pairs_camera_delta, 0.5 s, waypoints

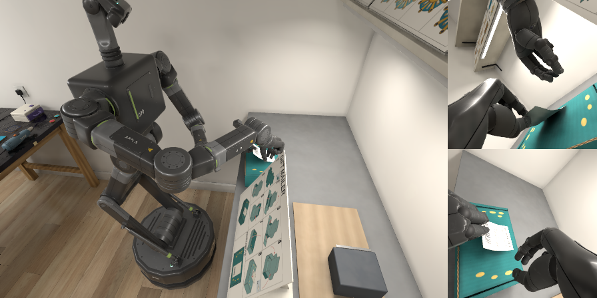R 178 32 948, 5 77 64, 69 -49 53, 12, tips 15 33 124, 23 60 125, 6 60 125, -10 40 66, -22 39 60. L 130 -3 1031, 80 22 56, -54 67 50, 0, tips 16 -39 124, 17 -51 125, 6 -45 66, -10 -41 59, -22 -40 54. Base. Camera 1606, -4 -77 -64

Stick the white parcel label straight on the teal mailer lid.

R: position x=+15 y=-15 z=+40 rotation rx=-0.3 ry=-7.0 rz=-5.7 grip=-1 thumb thumb_x=+0 thumb_y=+0 thumb_z=+0 index index_x=+0 index_y=+0 index_z=+0 middle middle_x=+0 middle_y=+0 middle_z=+0 ring ring_x=+0 ring_y=+0 ring_z=+0 little little_x=+0 little_y=+0 little_z=+0 | L: position x=-1 y=+6 z=+6 rotation rx=+0.1 ry=+0.4 rz=+0.3 thumb thumb_x=+2 thumb_y=-4 thumb_z=-1 index index_x=+0 index_y=+4 index_z=-1 middle middle_x=+0 middle_y=+1 middle_z=+1 ring ring_x=+0 ring_y=+0 ring_z=+0 little little_x=+0 little_y=+0 little_z=+0 | base forward=+0 left=+0 turn_left=+0.0
